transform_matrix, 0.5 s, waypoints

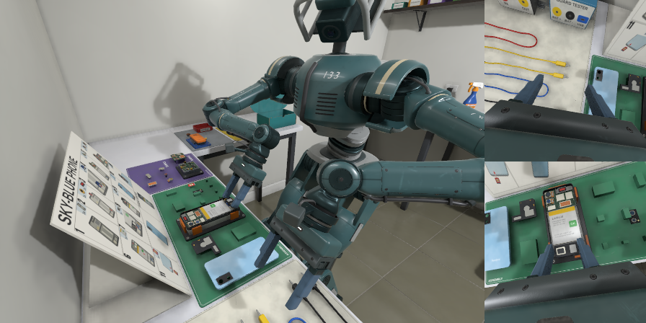R 445 30 51, 59 0 -81, 1 -100 1, 45. L 513 327 83, 57 0 -83, 0 -100 1, 81. Base. Camera 696 536 454, -45 -77 -45, -86 51 -2
right matrix: 0.806 0.008 0.591 0.445 0.010 -1.000 0.000 0.030 0.591 0.005 -0.806 0.051; gripper: 0.045
left matrix: 0.825 0.000 0.565 0.513 0.003 -1.000 -0.004 0.327 0.565 0.005 -0.825 0.083; gripper: 0.081
base: 0.000 0.000 0.000

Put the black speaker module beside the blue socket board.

right matrix: 0.806 -0.001 0.592 0.445 0.002 -1.000 -0.005 0.030 0.592 0.005 -0.806 0.048; gripper: 0.043
